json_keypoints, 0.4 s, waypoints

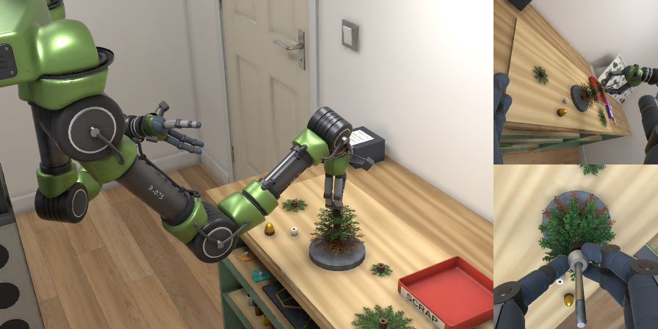R 652 -107 163, 0 -1 -100, -71 -70 1, 10, tips 0 -14 145, 12 14 146, -12 13 146. L 448 288 222, 81 -54 -22, -19 -61 77, 126, tips 0 75 145, 12 -74 147, -12 -74 147. Base. Camera -57 -1266 1005, 34 81 -48, 91 -41 -6
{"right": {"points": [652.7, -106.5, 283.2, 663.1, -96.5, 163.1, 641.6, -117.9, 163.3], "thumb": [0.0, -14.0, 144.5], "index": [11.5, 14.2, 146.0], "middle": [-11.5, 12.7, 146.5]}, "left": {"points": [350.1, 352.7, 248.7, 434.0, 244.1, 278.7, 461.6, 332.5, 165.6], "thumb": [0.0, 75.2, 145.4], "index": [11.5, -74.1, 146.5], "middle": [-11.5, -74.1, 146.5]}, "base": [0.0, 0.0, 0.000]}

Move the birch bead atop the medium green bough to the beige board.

{"right": {"points": [652.3, -107.3, 363.2, 659.4, -100.1, 243.2, 645.3, -114.3, 243.2], "thumb": [0.0, -7.2, 141.8], "index": [11.5, 7.3, 144.1], "middle": [-11.5, 5.8, 144.5]}, "left": {"points": [350.0, 353.1, 248.6, 433.9, 244.4, 278.2, 461.4, 333.1, 165.4]}, "base": [-0.4, 0.4, 0.000]}
